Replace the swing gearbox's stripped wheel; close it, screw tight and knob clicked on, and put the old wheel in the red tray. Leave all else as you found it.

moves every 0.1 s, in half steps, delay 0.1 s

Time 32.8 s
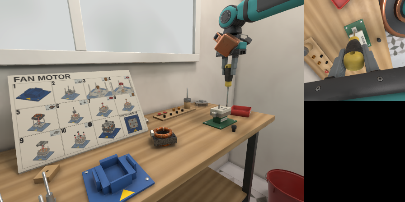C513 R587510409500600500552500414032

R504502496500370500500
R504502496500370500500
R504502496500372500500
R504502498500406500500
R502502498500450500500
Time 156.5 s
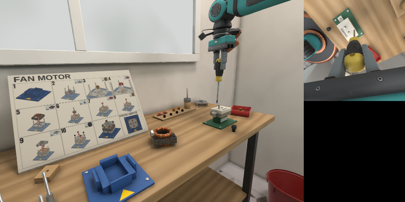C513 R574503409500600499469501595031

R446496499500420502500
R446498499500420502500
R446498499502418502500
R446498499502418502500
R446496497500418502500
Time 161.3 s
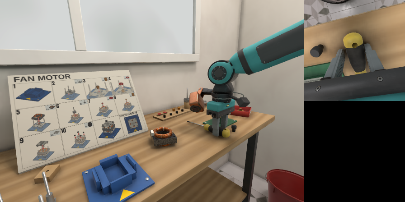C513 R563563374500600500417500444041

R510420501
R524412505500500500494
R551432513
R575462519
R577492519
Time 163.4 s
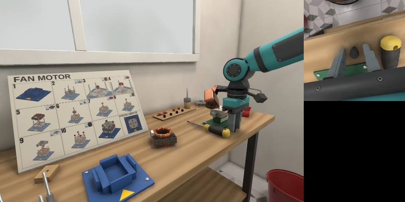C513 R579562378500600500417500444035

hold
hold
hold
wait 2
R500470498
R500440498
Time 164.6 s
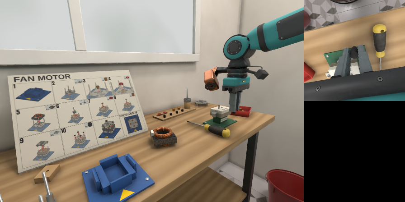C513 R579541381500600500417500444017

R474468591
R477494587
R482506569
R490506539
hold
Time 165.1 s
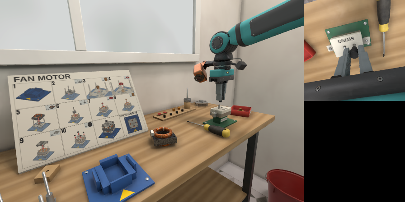C513 R574536399500600499417500444017

hold
hold
hold
R500508498
R500516496
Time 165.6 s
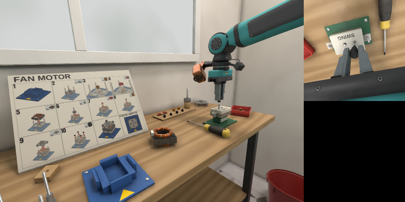C513 R573536400500600500417500444017

R500522496
R502520498
R502512498
hold
R500500498
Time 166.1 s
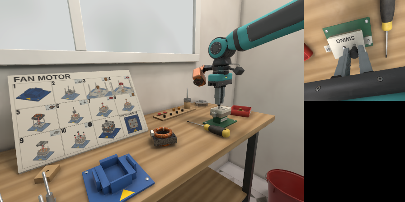C513 R573541400500600500417500444017

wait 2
R500504498
R500510498
R500516498
R500518498
hold
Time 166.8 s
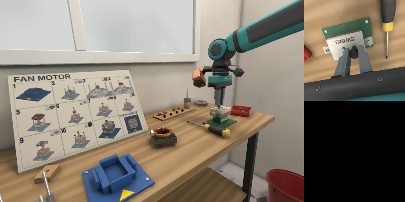C513 R573542400500600500417500444017

R500516498
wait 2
R500504498
R500496498
R500494498
hold
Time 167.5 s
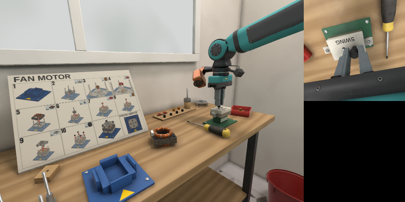C513 R573542400500600500417500444017

hold
R500492498500500500523
hold
R500494498
hold
R500496498
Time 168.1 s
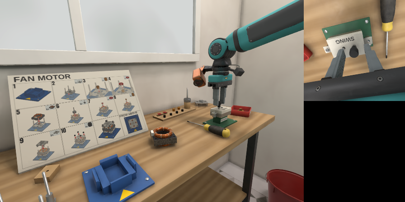C513 R573541400500600500417500444040

R502474498
R502448498
R502424498
R500414498
R500420500
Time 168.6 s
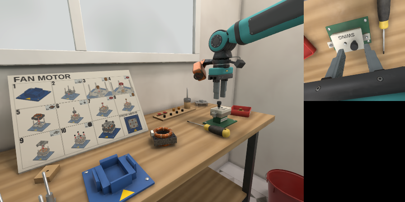C513 R573532400500600500417500444040

R500436500
R502462498
R502482498
hold
hold
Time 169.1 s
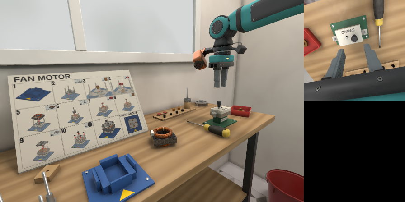C513 R573521400500600500417500444040

hold
hold
R500498498
hold
hold
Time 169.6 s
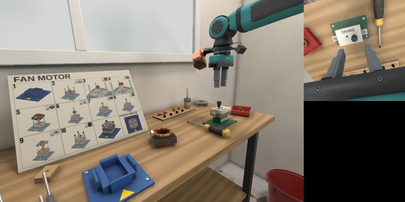C513 R573521400500600500417500444040

hold
hold
hold
hold
hold
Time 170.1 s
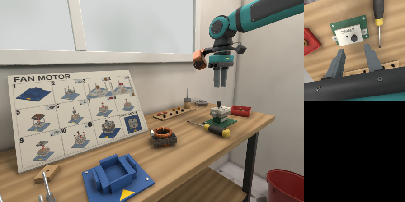C513 R573521400500600500417500444040

done
